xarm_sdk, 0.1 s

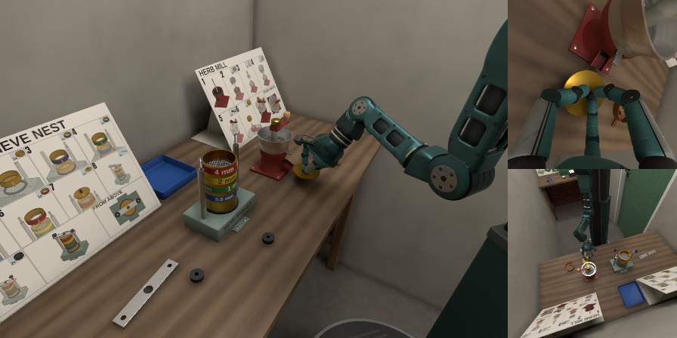R 445 134 59, 60 14 -79, 58 -75 31, 10, tips 0 -14 151, 9 5 149, -13 7 152. Base. Camera -283 537 577, 79 -26 -55, -28 -96 3
arm.set_servo_cartesian([445.4, 134.0, 58.8, 158.8, -32.2, 49.6])
arm.set_gripper_position(58)
arm.move_thumb(0.0, -14.4, 151.5)
arm.move_index(9.2, 5.3, 149.5)
arm.move_middle(-13.0, 7.5, 151.6)
base.move(0.0, 0.0, 0.0)

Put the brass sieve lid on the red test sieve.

arm.set_servo_cartesian([416.2, 160.0, 90.5, 158.9, -32.2, 55.8])
arm.set_gripper_position(0)
arm.move_thumb(0.0, -7.4, 148.5)
arm.move_index(6.0, 3.2, 147.5)
arm.move_middle(-4.4, 1.5, 147.1)
base.move(-0.1, 0.0, 0.0)
